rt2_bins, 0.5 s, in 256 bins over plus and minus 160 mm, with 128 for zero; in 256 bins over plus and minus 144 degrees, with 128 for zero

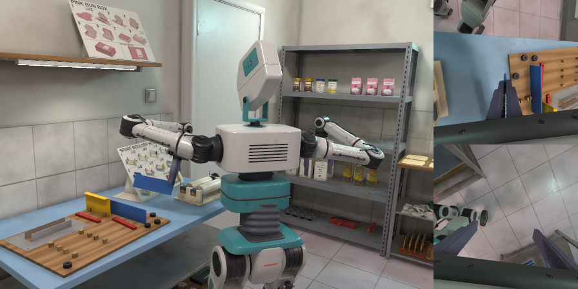R 220 -439 172, 0 0 -100, 0 -100 0, 128. L 285 309 154, -29 31 -91, -62 67 42, 4. Base. Camera -1252 620 635, 93 -32 -19, -32 -95 3

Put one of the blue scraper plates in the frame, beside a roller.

0 128 128 128 128 128 128 0 150 93 148 121 128 114 255 128 128 128
